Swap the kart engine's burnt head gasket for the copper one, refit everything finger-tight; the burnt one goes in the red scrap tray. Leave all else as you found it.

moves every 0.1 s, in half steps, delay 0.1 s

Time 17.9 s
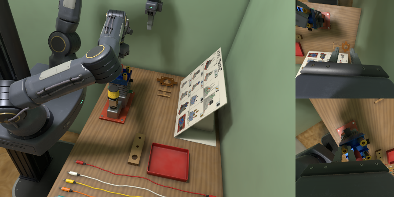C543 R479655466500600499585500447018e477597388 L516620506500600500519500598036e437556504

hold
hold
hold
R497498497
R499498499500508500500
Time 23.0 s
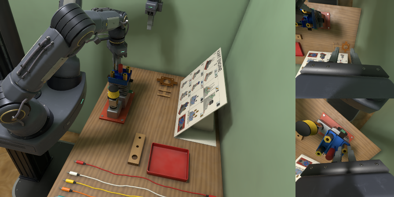C543 R480655467500600500440500580018e457573395 L516620506500600500519500598036e437556504

R500494497500388500500
R501494496500388500500
R501494496500386500500
R501494496500388500500e528530488
R503494494500388500500
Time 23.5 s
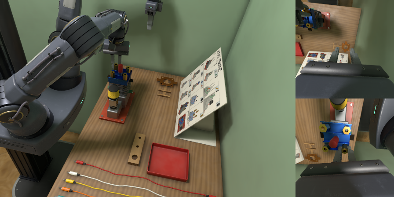C543 R479655467500600500400500491018e464579392 L516620506500600500519500598036e437556504

R504494496500390500500
R504492496500390500500
R504492496500386500500e524530492
R506492497500386500500e524532492
R506492497501386499500e521530495
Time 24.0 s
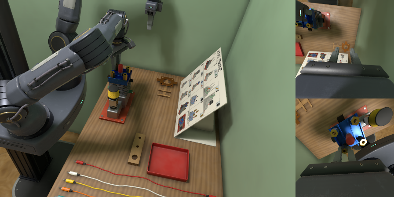C543 R479655467500600500454500411018e470586389 L516620506500600500519500598036e437556504

R507492498501390499500e517526497
R507492498501388499500e517526497
R507490498501390499500e516526498
R506490500501388499500e514526500
R506490500501396499500e513524498
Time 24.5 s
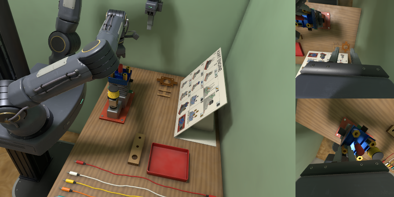C543 R479655466499600499551500414018e475594388 L516620506500600500519500598036e437556504

R507490501501432499500
R506490503501474499500
hold
hold
R504490501501502499514
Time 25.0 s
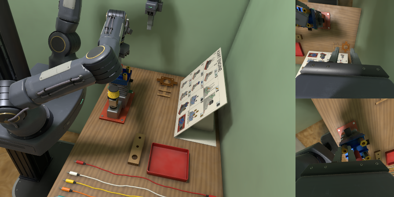C543 R479655466500600499587500450018e477597388 L516620506500600500519500598036e437556504

R506490503501502499509
hold
hold
R496498499500510500500
R494500497500548500500
R496500499500588500500
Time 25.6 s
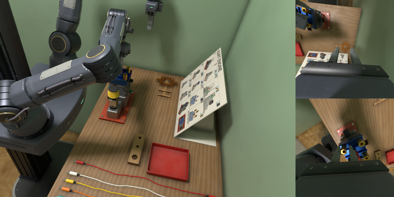C543 R480654466500600500584500445027e476597388 L516620506500600500519500598036e437556504

R497498497501612499500e486476500
R497500497501618499500
R497500497500618500500
R497498500500616500500
R499498499500618500500e485474505
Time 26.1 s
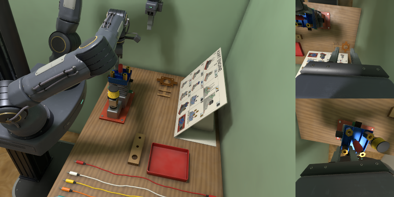C543 R480654466500600500500500400027e473590389 L516620506500600500519500598036e437556504

R497498497500618500500
R497500497500616500500
R497500500500618500500
R497500500500618500500e479476508
R499498499500616500500
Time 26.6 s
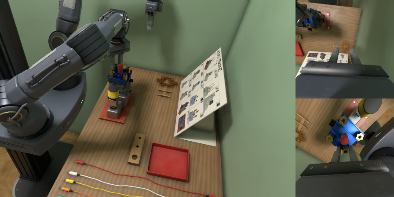C543 R480654466500600500413500451027e467582390 L516620506500600500519500598036e437556504

R497500497500616500500
R497498497500616500500e476476511
R499498499500616500500
R499498499500616500500
R499500499500616500500
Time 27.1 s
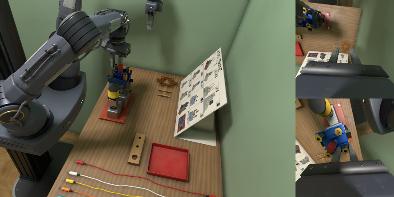C543 R480654466500600500414500550027e461576393 L516620506500600500519500598036e437556504

R497500497499618499500e476480513
R497500497499616499500
R497500497501608499500
R499498499501570499500
hold
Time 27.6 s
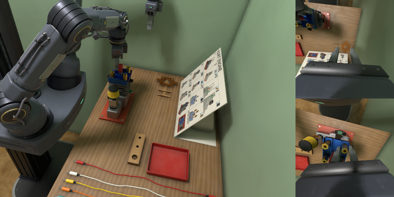C543 R480655466500600500496500600027e454571397 L516620506500600500519500598036e437556504

hold
hold
R497498500500500500474
hold
hold
R497500497
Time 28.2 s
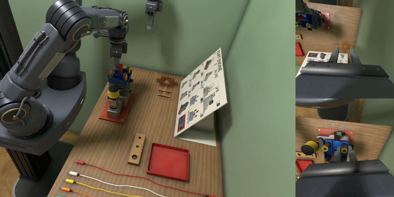C543 R480655466500600499501501600018e453570398 L516620506500600500519500598036e437556504

hold
hold
R499500499500474500500
R499498499500432500500
R497498497501400501500
R497498497501386501500e532524481
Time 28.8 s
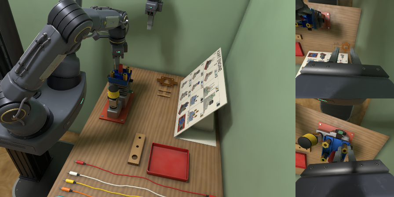C543 R480655467500600500470500595018e454571397 L516620506500600500519500598036e437556504

R497498497500386500500
R498496496500384500500
R500496494500386500500
R500496494500386500500e529530484
R501496493500388500500
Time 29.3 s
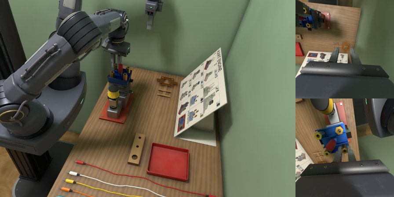C543 R479655467500600500403500524018e461576393 L516620506500600500519500598036e437556504

R501496493500386500500
R504494493500386500500
R504494493499384499500e527530489
R505494494499386499500
R505494494500388500500
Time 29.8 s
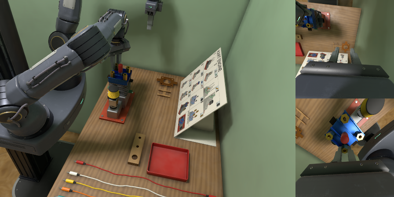C543 R479655467500600500430500429018e468584390 L516620506500600500519500598036e437556504

R507494496501386499500
R508492497500386497500e520528494
R508492497500386497500e521532495
R510492498501386499500
R507496498501412499500
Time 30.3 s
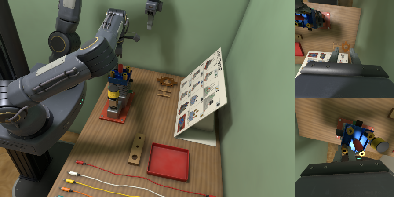C543 R479654466499600500524500403018e473591389 L516620506500600500519500598036e437556504

R507496498501454496500
R506496500501488496500
hold
hold
R507480501501510496500
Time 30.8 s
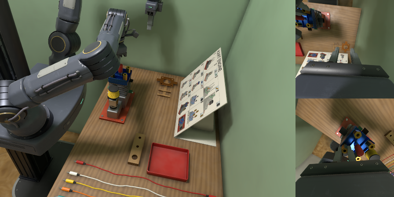C543 R479654466498600499553500415018e475594388 L516620506500600500519500598036e437556504

R507460501501522496500
R507436498501536496500
R501428493501546499500
R501436476500558500500e478466482
R504456457500570500500e482470467
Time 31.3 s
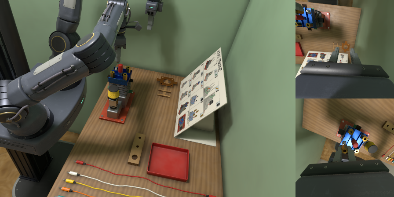C543 R480641466500600500528500404018e471588388 L516620506500600500519500598036e437556504

R512478432500588500500e478468441
R517492415500604500500e472464424
R518498405500612500500e465464420
R518498399500616500500e457462423
R518498402500616500500e450464431
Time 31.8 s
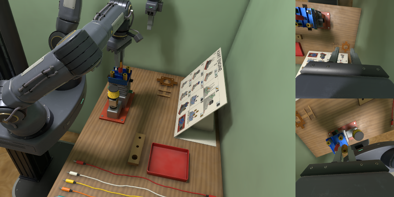C543 R485638446500600501445501417018e464579372 L516620506500600500519500598036e437556504

R520498400499618501500e444464437
R518502405499616501500e445468448
R518508405500618500500e445470454
R515522418500616500500e454478465
R512538426500616500500
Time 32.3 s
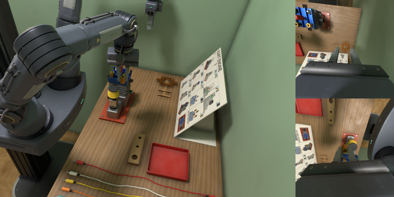C543 R490639422500600500400500506018e450570356 L516620506500600500519500598036e437556504

R511558436500618500500
R510570446500616500500
R509582453500616500500
R509590456500616500500
R506604459500610500500e526514508
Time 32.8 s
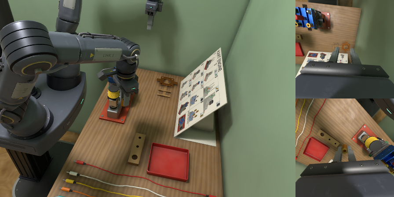C543 R493657407500600500456500590018e444567354 L516620506500600500519500598036e437556504

R506614464500598500500e540524510
R503622473499568499500e553534514
R501620484499540499500
R498606493501518499500
R499588499501506499500
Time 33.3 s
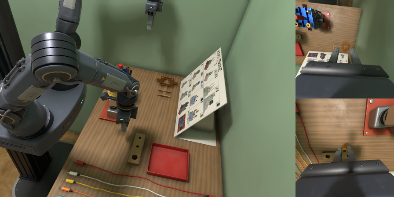C543 R495687400499600500519501598018e455574357 L516620506500600500519500598036e437556504

R497560500
R497540500
R499518499
hold
hold
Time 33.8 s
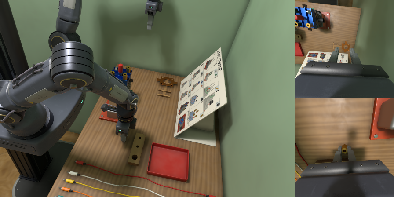C543 R495699400500600500519500598018e463580361 L516620506500600500519500598036e437556504

R497498500500500500514
R497498500500500500511
hold
hold
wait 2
R499480499
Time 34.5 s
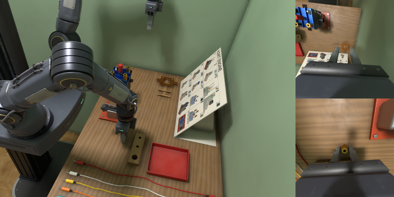C543 R495699400500600500519500598029e463580361 L516620506500600500519500598036e437556504

R499446499
R500412500500502500500
R499390501500504500500
R498382511500508500500
R496378521500516500500e445458495
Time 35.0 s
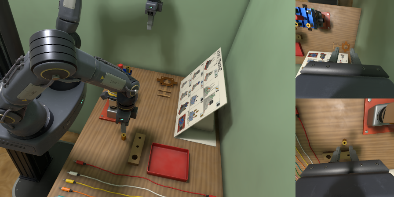C543 R495680400500600500522500598029e454573358 L516620506500600500519500598036e437556504

R497384535500528500500e453466506
R494386547500540500500e462470520
R492394561500546500500
R491406571500550500500
R491428585500554500500
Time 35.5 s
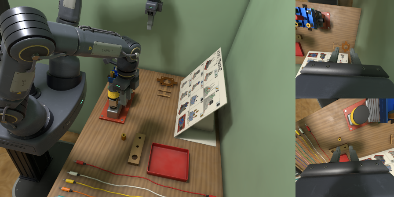C543 R494651412501600500550500587029e442563360 L516620506500600500519500598036e437556504

R490452601501556501500
R489476611501556501500
R489490616500556500500
R489504605500550500500
R491514582500540500500
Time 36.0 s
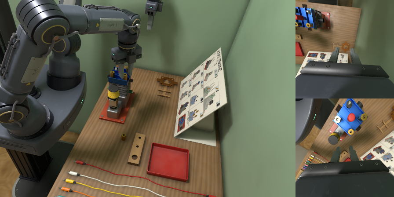C543 R492643439500600500585500552029e445562378 L516620506500600500519500598036e437556504

R493526551501528499500
R495540528501520499500
R496548510501512499500e517514514
R499548501500508500500
R499534499
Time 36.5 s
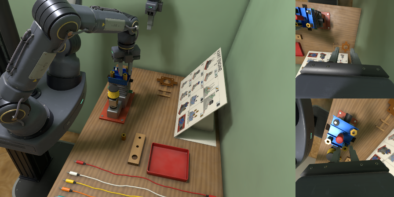C543 R491652450500600500594500534029e449565389 L516620506500600500519500598036e437556504

hold
R497502497501500499500
hold
hold
R499498499500500500472
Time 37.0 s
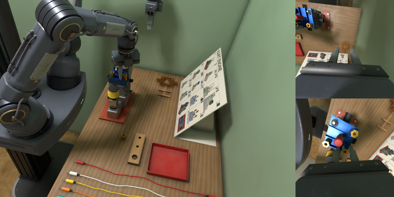C543 R491655449500600500595500533029e450566390 L516620506500600500519500598036e437556504

hold
hold
hold
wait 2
R499498499500476500500
R499498499500434500500
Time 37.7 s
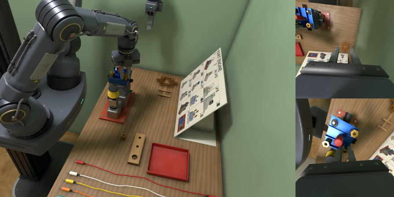C543 R491655449500600500595500533018e450566390 L516620506500600500519500598036e437556504

R499498499500400500500
R499498499500390500500
R499498499500386500500e529520475
R499498499500386500500
R499498499500386500500
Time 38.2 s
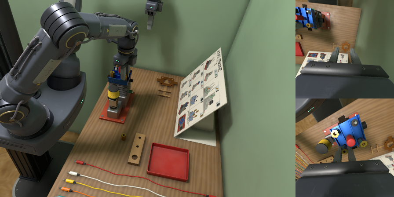C543 R491655449500600500543500590018e455569385 L516620506500600500519500598036e437556504

R499498499500386500500
R499498499500388500500
R500498500500386500500e529528481
R499498501500388500500
R499498501500388500500
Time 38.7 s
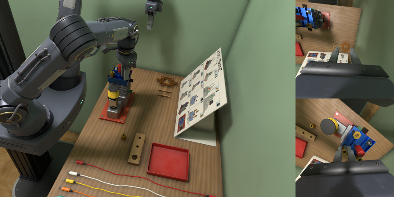C543 R491655449500600500446500584018e461575380 L516620506500600500519500598036e437556504

R499498501500388500500
R497498500500388500500e525530485
R497498500500388500500
R497498500500388500500
R497498500500388500500
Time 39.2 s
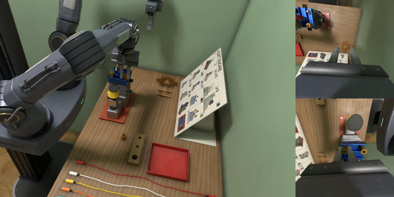C543 R491655449500600500400500500018e467581376 L516620506500600500519500598036e437556504

R497498500500390500500e524532492
R497498500500388500500
R497498500500386500500
R497498500500386500500e520532497
R497498500500386500500
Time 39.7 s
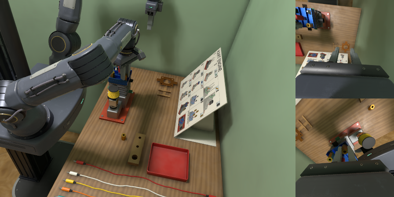C543 R491655449500600500446500416018e472588374 L516620506500600500519500598036e437556504

R497498500500386500500
R497498500500390500500e517530497
R497498500500390500500
R497498500500386500500
R497498500500412500500e511524500
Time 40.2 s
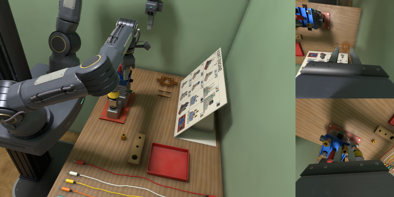C543 R491655449500600500543500410018e476596372 L516620506500600500519500598036e437556504

R497498500500454500500
hold
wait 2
R499498499500500500514
R499498499500500500509
hold
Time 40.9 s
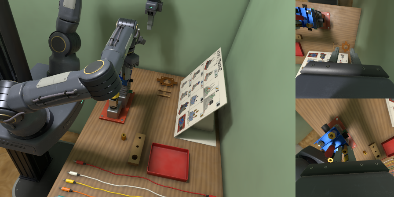C543 R491655449500600500575500434018e478599372 L516620506500600500519500598036e437556504

hold
hold
hold
hold
hold
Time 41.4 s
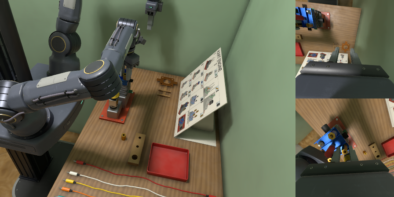C543 R491655449500600500575500434027e478599372 L516620506500600500519500598036e437556504

R496498499500524500500
R496498499500568500500
R499498499500600500500e490478502
R499498499500610500500
R499500499500610500500
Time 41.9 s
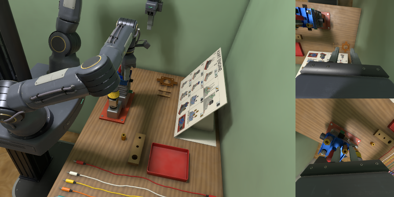C543 R491655450500600500534500406027e476596373 L516620506500600500519500598036e437556504

R497500497499614499500e485474505
R497498497499612499500
R497498500500612500500
R499496499501614499500e483472506
R499498499501614499500
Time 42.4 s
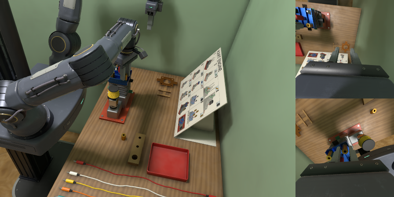C543 R491655450500600500438500422027e472589374 L516620506500600500519500598036e437556504

R497500497500610500500
R497498497500610500500
R497498500500612500500e482476510
R499498499500614500500
R497500497500614500500
